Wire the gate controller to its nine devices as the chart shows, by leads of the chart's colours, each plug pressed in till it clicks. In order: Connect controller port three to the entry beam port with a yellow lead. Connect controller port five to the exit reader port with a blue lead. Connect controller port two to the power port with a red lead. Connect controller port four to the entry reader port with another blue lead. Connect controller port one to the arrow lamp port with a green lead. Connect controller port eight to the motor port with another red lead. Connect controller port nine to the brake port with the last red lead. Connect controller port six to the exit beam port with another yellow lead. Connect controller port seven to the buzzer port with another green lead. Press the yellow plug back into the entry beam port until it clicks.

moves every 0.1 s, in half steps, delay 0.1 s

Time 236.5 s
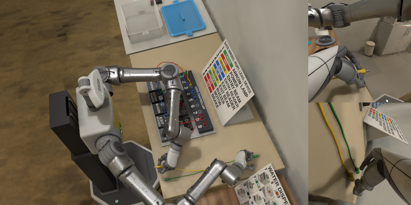C555 R583886407576564507496494600018t516527622i517575624m507547580r489543571e472849333 L460879402436576495495503600002t517463622i519438623m507451567r489453560e481822514

Lt501489496
Lt501489496
R495498493500498500500 Lt501489496
R490498479500494498500 Lt501489496
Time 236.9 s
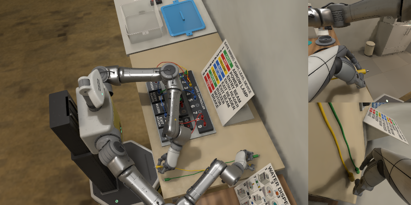C555 R583886407576564508495494600018t516527622i517575624m507547580r489543571e472849333 L460879402436576495495503600002t517463622i519438623m507451568r489453560e481822514

R487496475 Lt500489496
R491496484500498500500 Lt500489496
Lt500489496
Lt500489496
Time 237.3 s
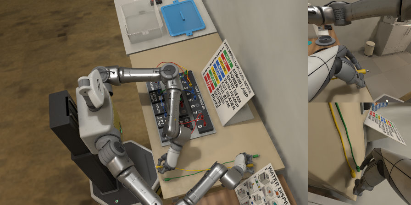C555 R582885403576564510493494600018t516527622i517575624m507547580r489543571e470847331 L460879402436576495495503600002t517463622i519438623m507451568r489453560e481822514

Lt500489497
Lt500489497
Lt500489496
R498500500 Lt500489496
